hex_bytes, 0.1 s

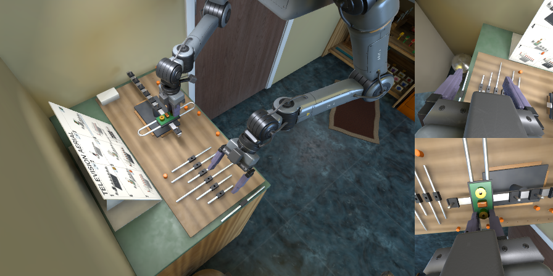R -102 828 654, 0 100 0, -66 0 75, 25. L 80 760 340, -47 76 -44, -68 0 73, 94. Base. Camera 967, 3 84 54, 100 -4 0

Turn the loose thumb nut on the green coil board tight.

80480E8018007FF5D1BB3800800800800800800000800800800
